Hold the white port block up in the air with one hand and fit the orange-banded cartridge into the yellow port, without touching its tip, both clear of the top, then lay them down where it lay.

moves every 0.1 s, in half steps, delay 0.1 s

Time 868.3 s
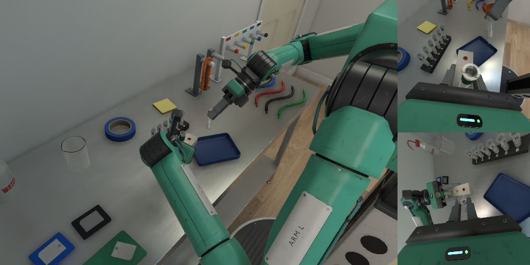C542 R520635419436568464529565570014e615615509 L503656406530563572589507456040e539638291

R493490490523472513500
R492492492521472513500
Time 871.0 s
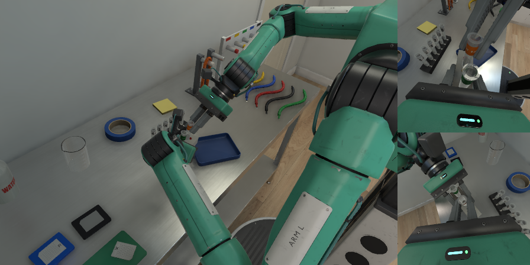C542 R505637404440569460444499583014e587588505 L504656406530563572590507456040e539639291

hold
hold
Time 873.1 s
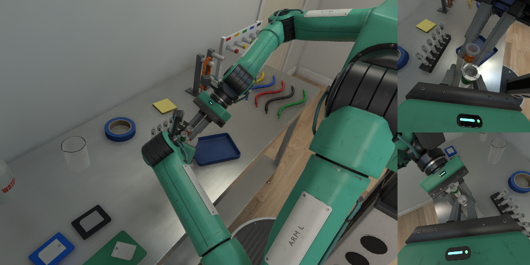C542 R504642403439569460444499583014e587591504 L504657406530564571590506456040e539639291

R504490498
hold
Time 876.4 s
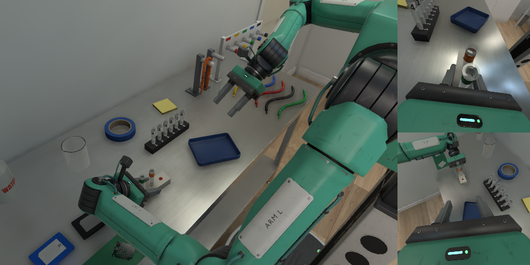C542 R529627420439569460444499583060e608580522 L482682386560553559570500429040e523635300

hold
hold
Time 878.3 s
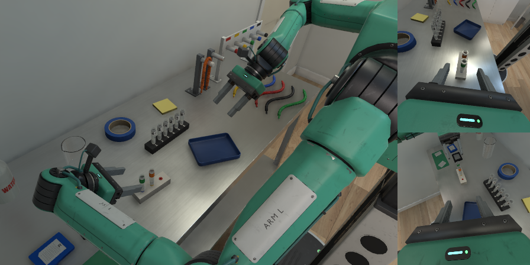C542 R529627420439569460444499583060e608580522 L467658372561553559570500429068e515623292

hold
hold
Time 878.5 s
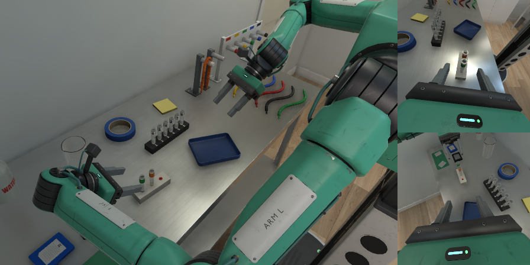C542 R529627420439569460444499583060e608580522 L467658372561553559570500429068e515623292

hold
hold
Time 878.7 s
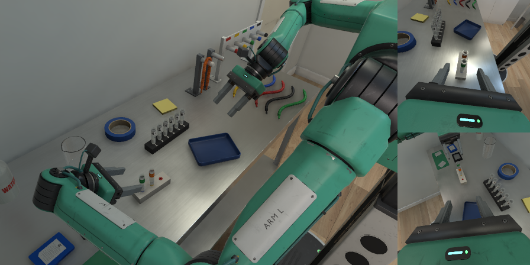C542 R529627420439569460444499583060e608580522 L467658372561553559570500429068e515623292

hold
hold
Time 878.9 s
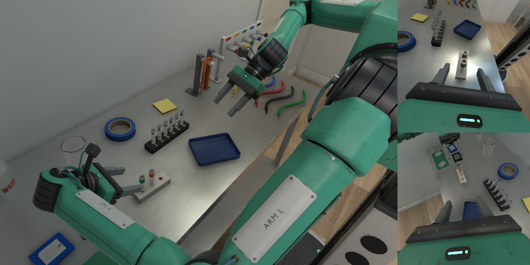C542 R529627420439569460444499583060e608580522 L467658372561553559570500429068e515623292

done
